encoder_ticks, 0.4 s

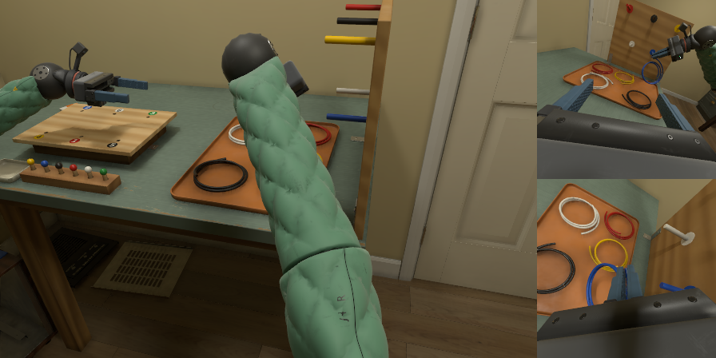R joints 82 -6 -66 81 -133 75 -6, 818 410 986, 55 50 -67, 83 -22 52, 5. L joints -46 59 68 113 -51 45 -42, 547 715 973, 87 -47 -11, -47 -88 9, 110. Torso joints 446. Camera 496 -267 1302, 31 78 -54, 92 -39 -3
2986,1982,1303,2972,538,2901,1984,5,1528,2723,2816,3338,1464,2559,1570,110,446

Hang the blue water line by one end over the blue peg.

2992,1980,1297,2964,522,2897,1988,0,1528,2723,2816,3338,1464,2559,1570,110,446
